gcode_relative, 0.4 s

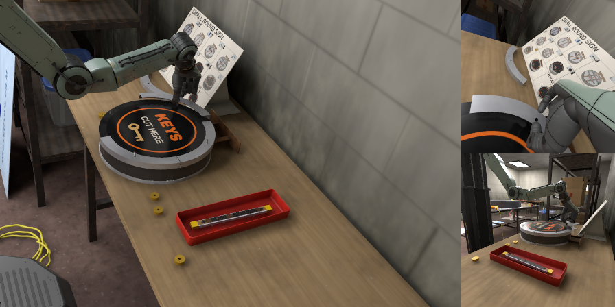R 713 134 97, -9 -8 -99, 70 70 -12, 13, tips 23 33 129, 24 77 131, 8 54 76, -14 52 67. Base. Camera 76 -1087 908, 48 65 -59, 86 -49 16

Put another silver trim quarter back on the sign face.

G91 G1 X0.1 Y1.8 Z-2.2 A0.0 B0.0 C0.0 S0.0
